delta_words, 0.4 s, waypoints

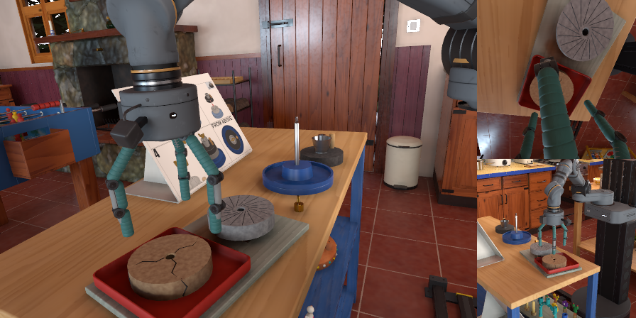R -108 239 442, 0 100 1, 88 0 47, 128. Camera 334, -2 32 95, 100 7 0

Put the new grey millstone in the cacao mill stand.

R right 61 up 14 away 72 tipaway 0
